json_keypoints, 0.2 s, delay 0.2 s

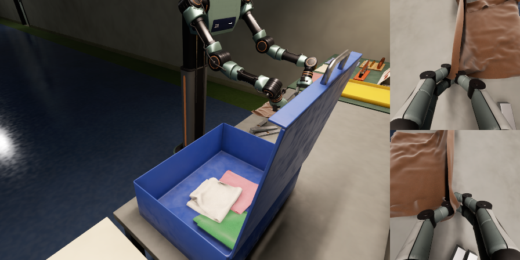R 617 -89 869, 12 60 -79, 99 0 16, 0, tips 0 0 143, 12 4 147, -12 3 148. L 618 139 869, 12 -60 -79, -99 1 -16, 0, tips 0 -10 140, 12 3 144, -12 4 143. Base. Camera 993 -1222 1458, -56 63 -54, 74 67 0
{"right": {"points": [601.8, -160.7, 964.1, 606.7, -88.7, 867.7, 626.5, -88.6, 870.8], "thumb": [0.0, -0.3, 143.4], "index": [11.5, 3.7, 147.0], "middle": [-11.5, 3.2, 148.0]}, "left": {"points": [603.6, 211.4, 964.1, 608.4, 139.2, 867.8, 628.1, 139.1, 871.0], "thumb": [0.0, -10.1, 140.0], "index": [11.5, 2.7, 143.9], "middle": [-11.5, 4.4, 142.9]}, "base": [0.0, 0.0, 0.000]}

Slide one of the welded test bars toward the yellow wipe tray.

{"right": {"points": [604.9, -159.5, 963.0, 610.2, -88.1, 866.2, 630.0, -88.0, 869.4], "thumb": [0.0, 26.0, 124.9], "index": [11.5, -20.0, 132.4], "middle": [-11.5, -24.3, 131.4]}, "left": {"points": [606.6, 210.2, 962.9, 611.8, 138.7, 866.2, 631.5, 138.5, 869.4], "thumb": [0.0, -26.3, 126.6], "index": [11.5, 19.1, 133.1], "middle": [-11.5, 20.1, 132.4]}, "base": [-0.2, 0.0, 0.000]}
